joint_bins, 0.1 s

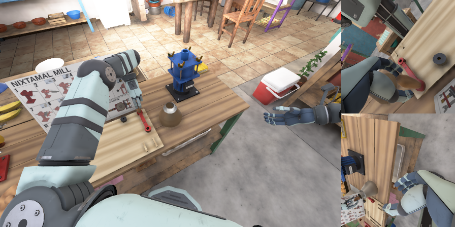R joints 135 57 15 84 0 -65 59, 496 -304 189, 0 100 0, 19 0 -98, 44, tips 12 11 105, 18 68 105, 3 68 105, -10 68 102. L joints 106 13 13 44 62 -97 154, 499 273 94, 0 -1 -100, 76 65 0, 44, tips 12 -11 104, 20 -67 105, 6 -67 106, -9 -34 55. Torso joints 683. Base. Camera 110 0 609, 57 14 -81, 23 -97 -1

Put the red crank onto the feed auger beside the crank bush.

128 128 128 128 128 128 128 140 128 128 128 128 128 128 128 128 128 128 128 128 123 129 131 125 129 131 128 140 128 128 128 128 128 128 128 128 128 128 128 128 128 128 128 128
